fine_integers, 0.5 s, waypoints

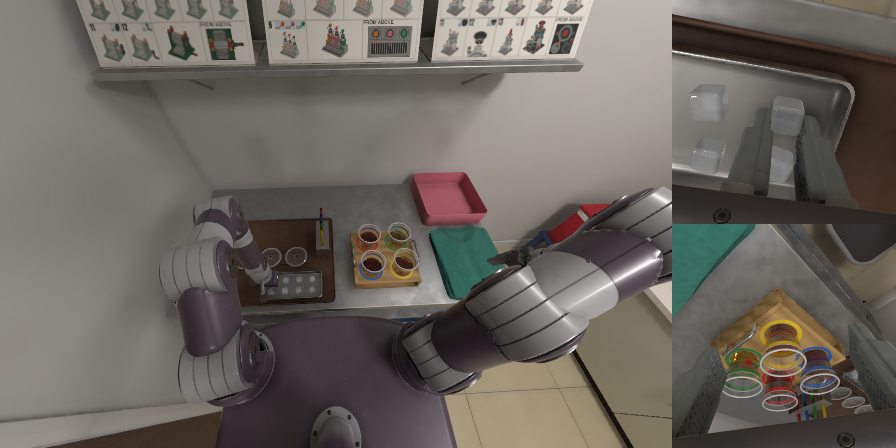R 262 -471 307, 19 31 -93, -85 53 1, 94. L 354 249 33, 0 0 -100, 0 100 0, 21. Base. Camera 15 -4 929, 59 -2 -81, -4 -100 0
26212,-47105,30721,-13659,24529,2666,9400,35356,24933,3290,-60,31388,-21,2129,0,0,0

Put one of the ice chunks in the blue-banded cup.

26174,-47069,30757,-13657,24524,2668,9400,36079,19205,9254,694,31322,26,1765,2,6,1
